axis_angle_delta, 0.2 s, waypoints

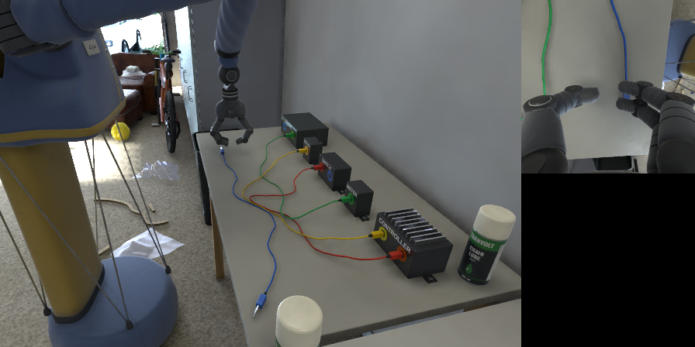R 567 52 52, 1 0 -100, -100 1 -1, 26, tips 0 -25 158, 15 24 160, -15 24 160. Base. Camera 583 -1172 571, 7 88 -47, 100 -7 1

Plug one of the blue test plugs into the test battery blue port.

position: -2.9 0.7 -1.5; rotation: -0.01 0.07 1.00 6.4; gripper: 2.6; thumb: 0.0 0.0 0.0; index: 0.0 0.0 0.0; middle: 0.0 0.0 0.0
base: 0.0 0.0 0.0
